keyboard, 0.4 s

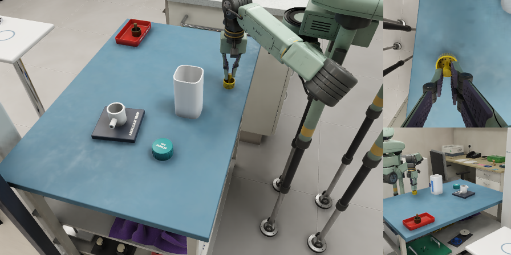R 133 690 918, 0 100 0, -100 0 5, 13. Base. Camera 748, 0 73 69, 100 0 0

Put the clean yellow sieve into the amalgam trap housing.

> r21 x5
